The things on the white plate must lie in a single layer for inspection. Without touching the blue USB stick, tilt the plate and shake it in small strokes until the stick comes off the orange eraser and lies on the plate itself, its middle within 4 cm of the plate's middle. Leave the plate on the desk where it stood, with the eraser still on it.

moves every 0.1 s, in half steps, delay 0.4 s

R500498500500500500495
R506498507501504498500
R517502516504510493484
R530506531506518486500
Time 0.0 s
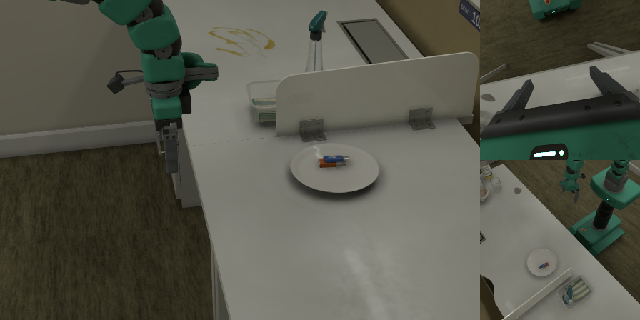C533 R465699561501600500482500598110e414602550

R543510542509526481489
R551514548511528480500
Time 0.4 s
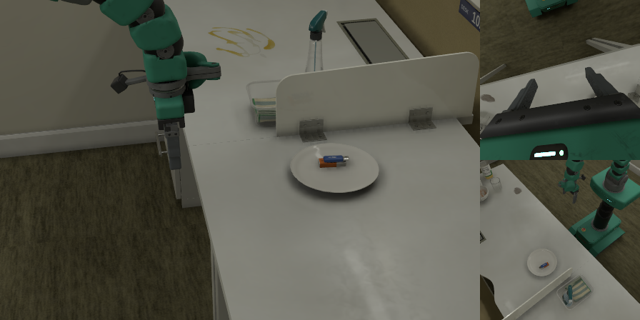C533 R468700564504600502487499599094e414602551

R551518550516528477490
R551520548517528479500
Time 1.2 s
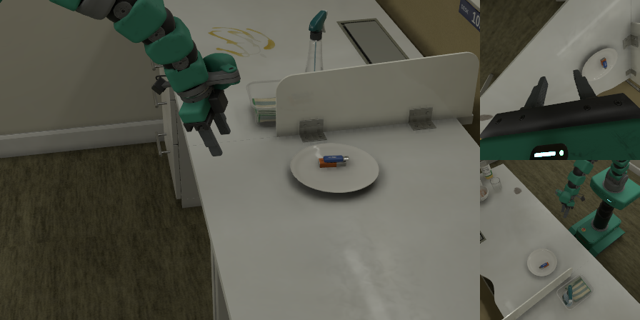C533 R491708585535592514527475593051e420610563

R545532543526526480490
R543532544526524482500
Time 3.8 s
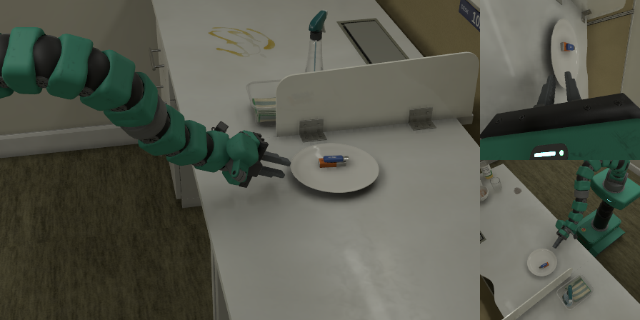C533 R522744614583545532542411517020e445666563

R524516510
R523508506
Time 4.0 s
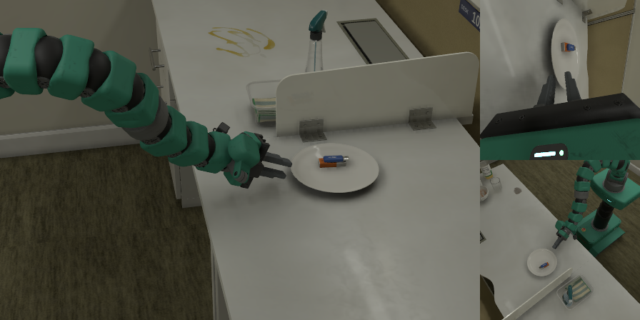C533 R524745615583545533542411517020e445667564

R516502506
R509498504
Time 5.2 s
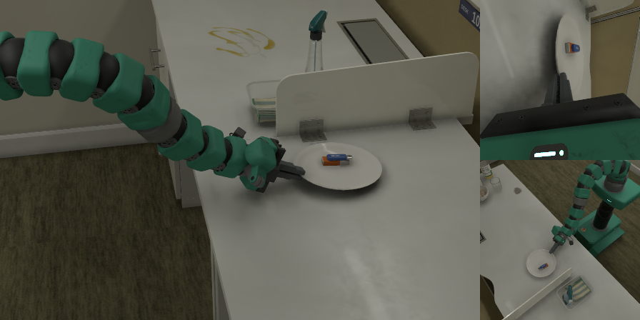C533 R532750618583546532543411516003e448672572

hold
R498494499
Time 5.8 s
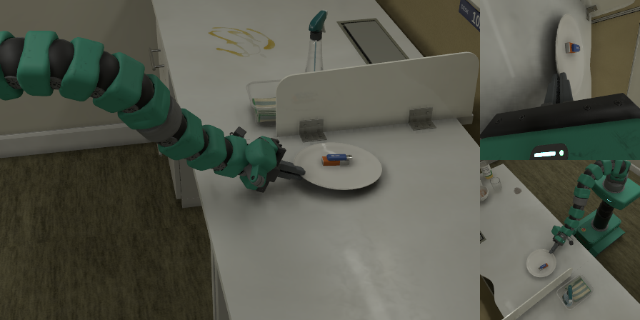C533 R532750618583546532543411516003e448672573

R498480499504500493500
R498476499510500493500
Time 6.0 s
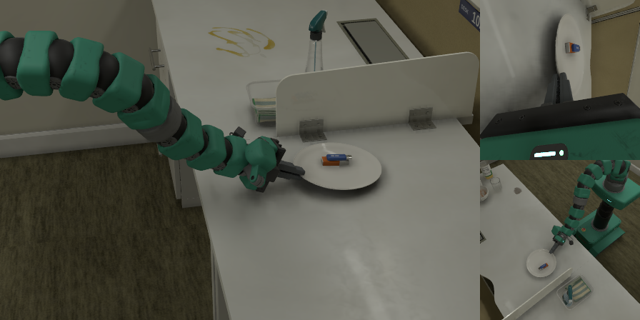C533 R532750618583546532543411516003e448672572

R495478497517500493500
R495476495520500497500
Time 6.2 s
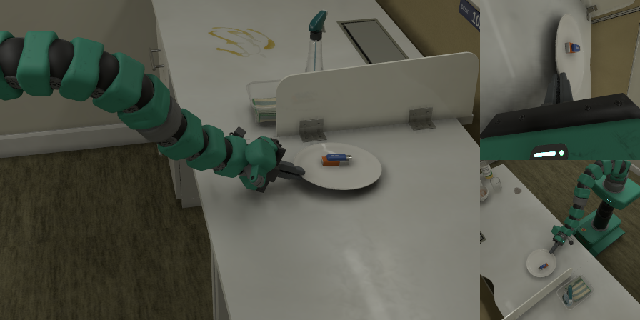C533 R531750618583546532543411517003e448672572

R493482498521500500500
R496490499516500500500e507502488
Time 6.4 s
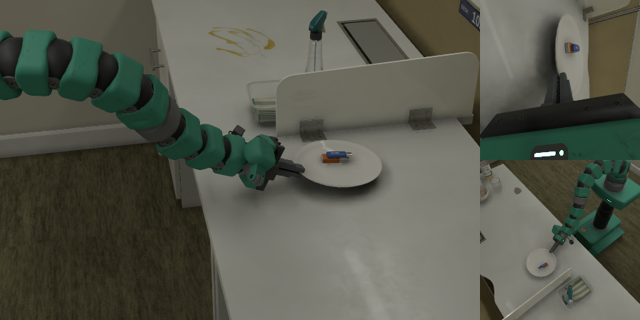C533 R531748618584544533541410515003e448671571

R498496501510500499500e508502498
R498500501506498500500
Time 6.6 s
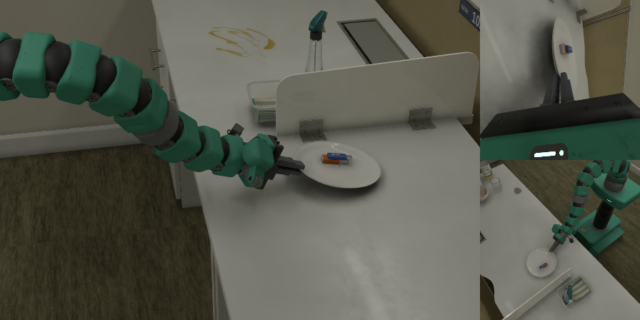C533 R531745618585540535540409509006e447672569

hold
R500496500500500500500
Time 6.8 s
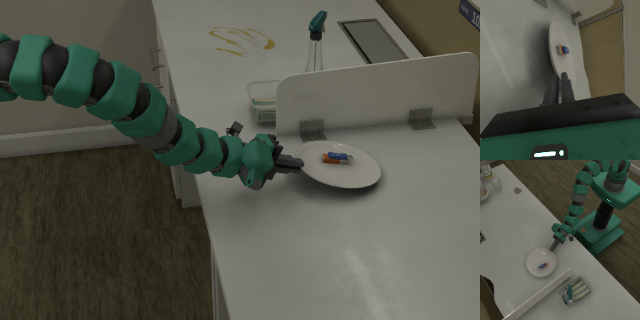C533 R531744617585538538540408501007e447672565

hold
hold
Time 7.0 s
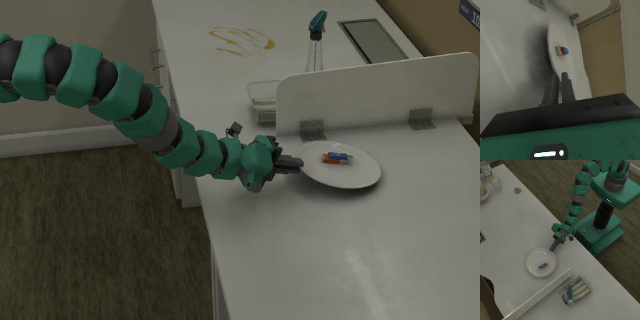C533 R530744617584536539540408499009e448672565

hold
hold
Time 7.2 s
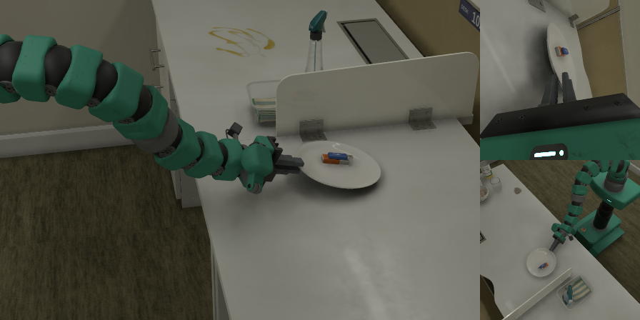C533 R530744617584536540540408498011e448673564

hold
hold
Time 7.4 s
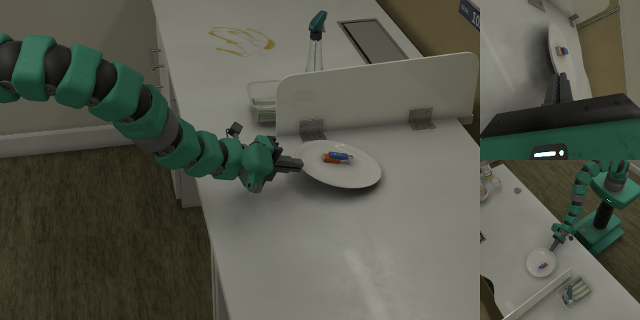C533 R531744617584536540540408498002e448672564

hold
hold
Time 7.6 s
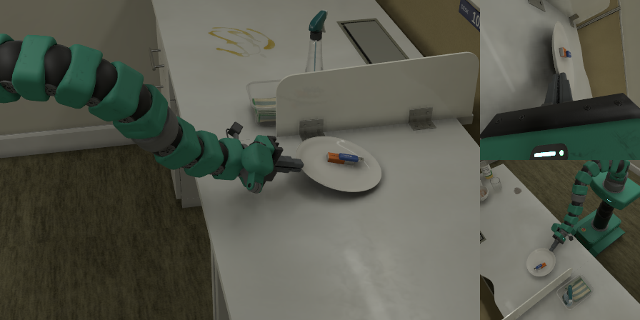C533 R531744617584536540540408499002e448672565

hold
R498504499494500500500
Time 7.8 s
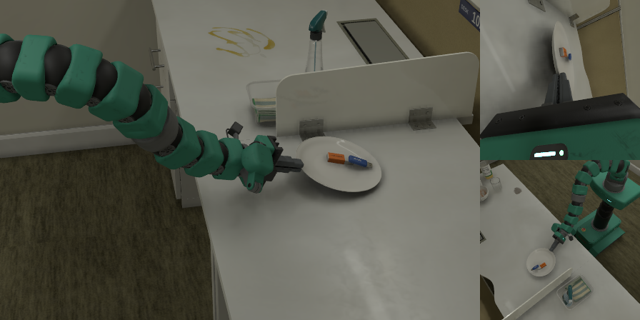C533 R531744617584536540540408499002e448672565

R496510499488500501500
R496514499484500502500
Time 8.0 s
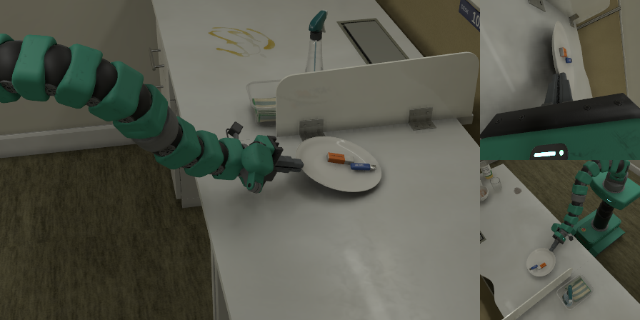C533 R531744617584536540540408499002e448672565

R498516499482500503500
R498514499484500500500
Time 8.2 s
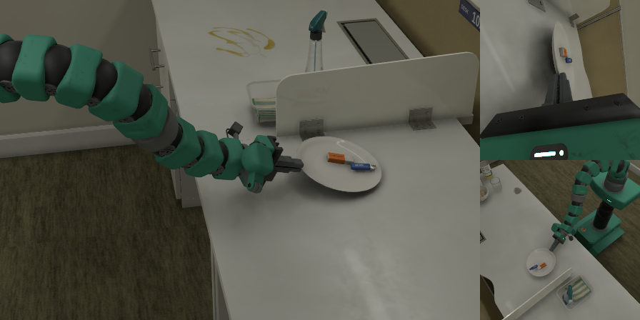C533 R531744617584537540540408499002e448672565

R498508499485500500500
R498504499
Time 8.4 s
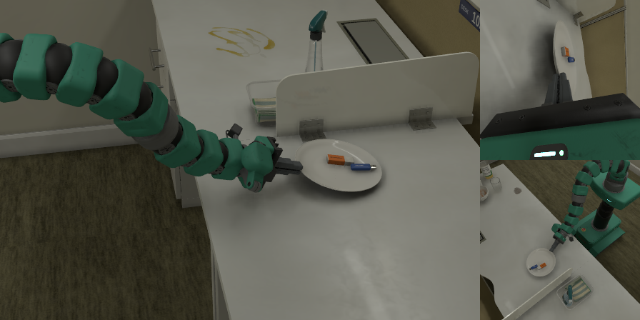C533 R530746617584540538541409505002e448672566

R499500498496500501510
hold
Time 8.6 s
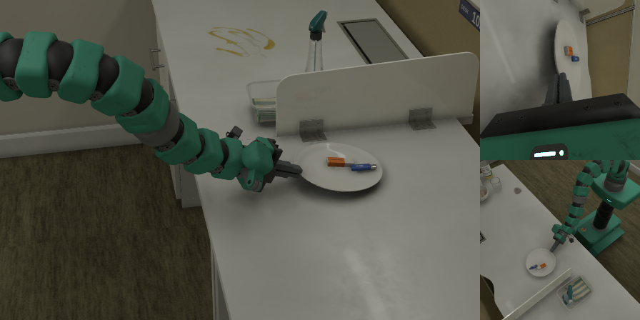C533 R530748617583543535542410511002e448671568

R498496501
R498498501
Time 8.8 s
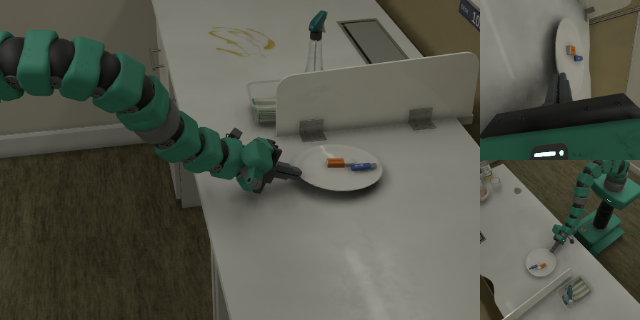C533 R530749617583545533542411515002e449671570

R500498500
R509498502
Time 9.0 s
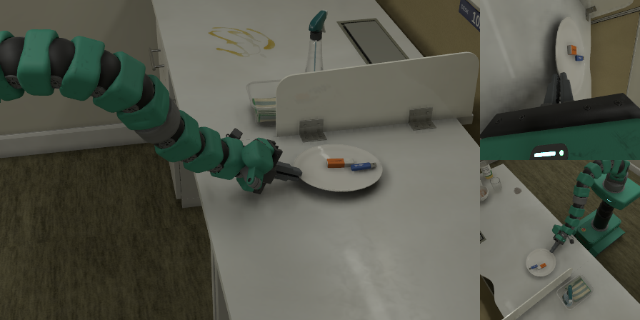C533 R530750617583546533543411516012e449671571

R516500504
R514500504
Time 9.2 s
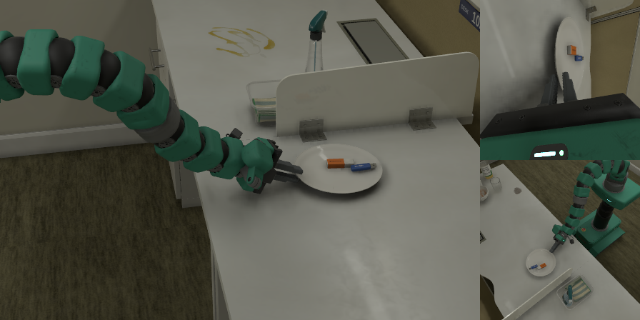C533 R530750617583546532543411517012e449671571

R509498502
R504496501
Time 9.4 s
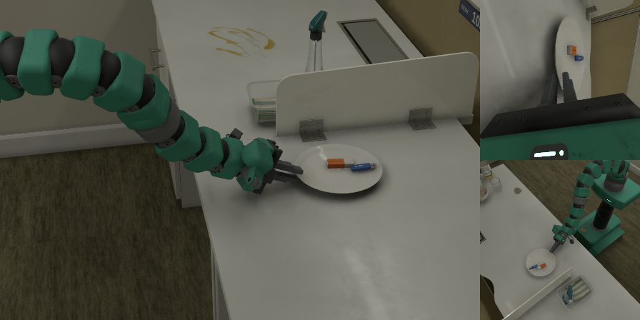C533 R530750617583546532543411516012e449671571

hold
hold
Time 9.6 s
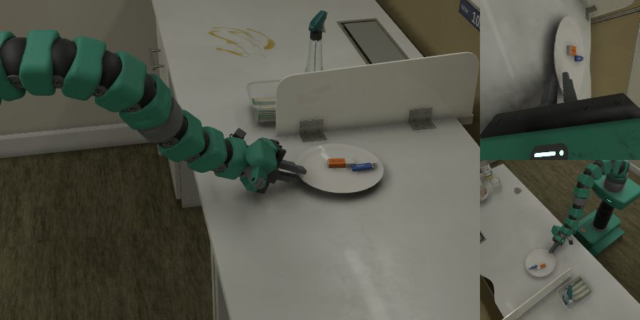C533 R532750618583546533543411516012e449671572

R500498500499502498488
hold
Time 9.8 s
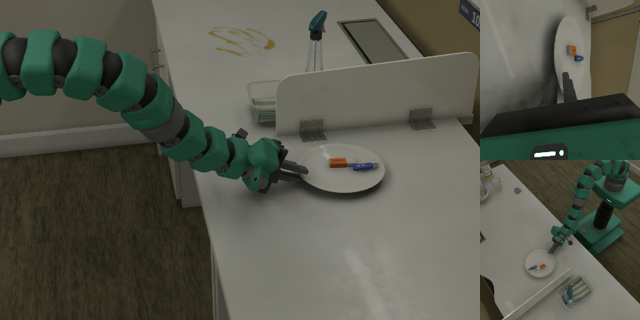C533 R533750618583546533543411517012e450672573

R498496501500500500500
hold
hold
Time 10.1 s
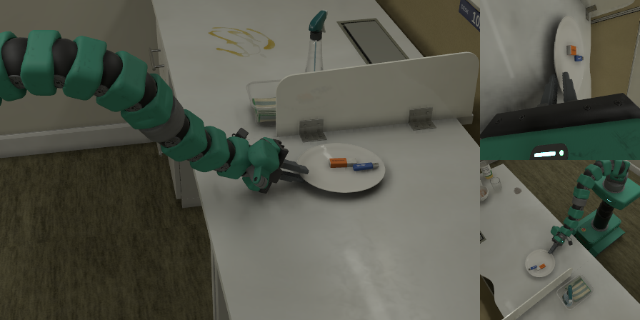C533 R533750618583546532543411516012e450672573

hold
R498496501499500498513
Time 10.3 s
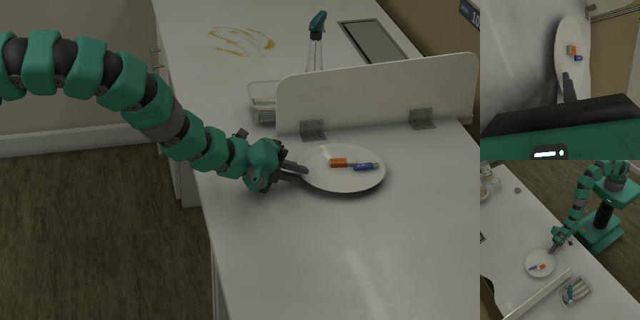C533 R533750618583545532542411516012e450672574

hold
hold
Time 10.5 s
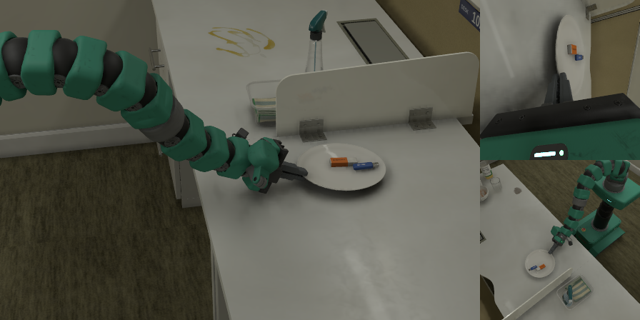C533 R533750618583546532543411516003e450672574

hold
hold
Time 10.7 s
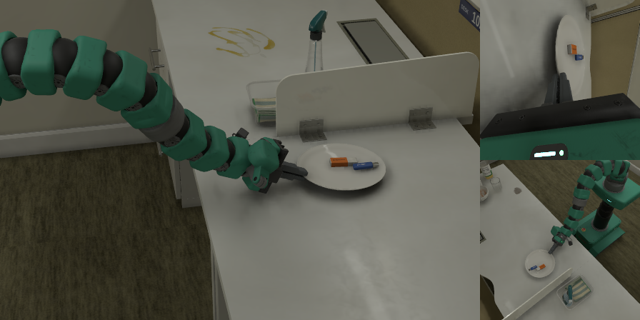C533 R533750618583546532543411516003e450672574

hold
R502498501
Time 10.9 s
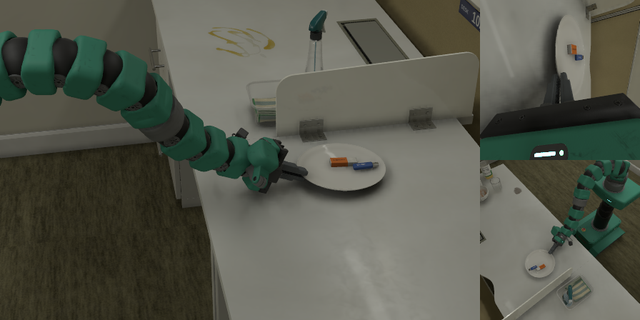C533 R533750618583546531542411516016e450672574

R509498502
R511498503
R507498504
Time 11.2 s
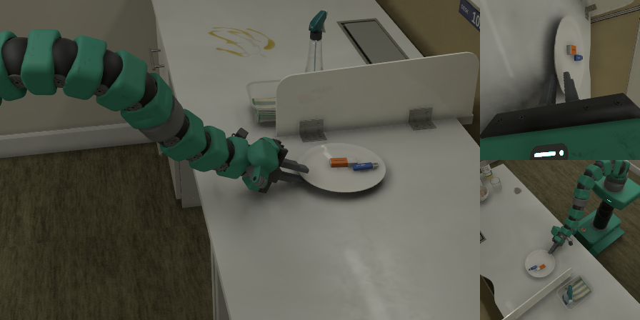C533 R533750618583545532542411516016e450672574

R503496503
R502496501
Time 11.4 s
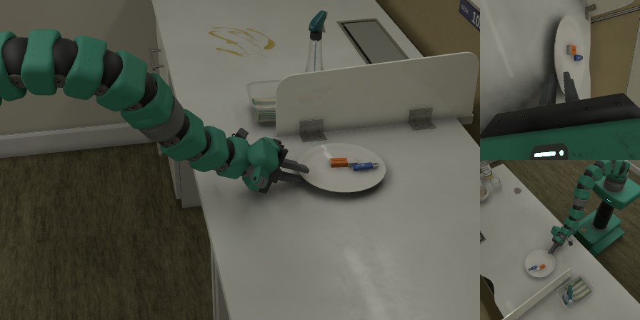C533 R533750618583545532542411516016e450672574

hold
R500496500500500500484
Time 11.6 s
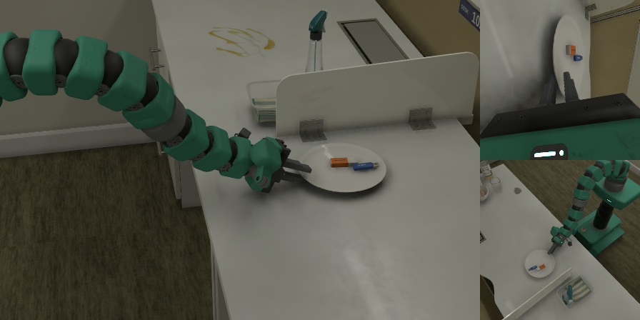C533 R535750619583545532542411516016e450672575

hold
hold
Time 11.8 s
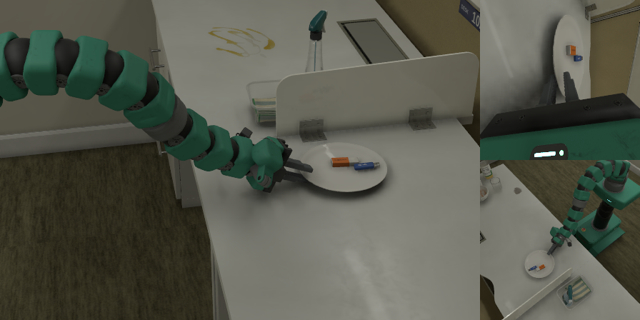C533 R535750619583545532542411517016e450673576

hold
hold
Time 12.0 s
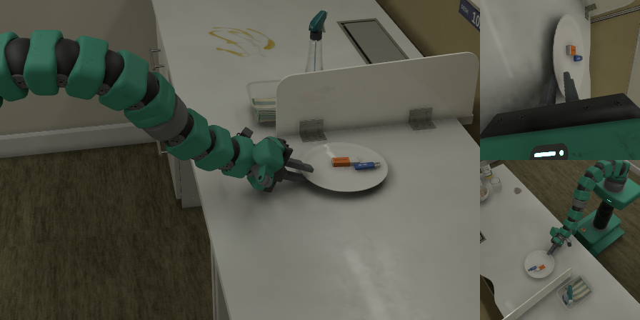C533 R536750619583545532542411517016e450673576

hold
R496480499503498495500
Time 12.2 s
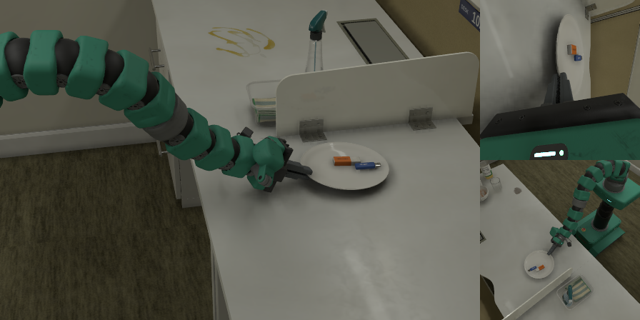C533 R536750619583546532543411517003e450672576

R496464499504498493500
R498458499506500484500
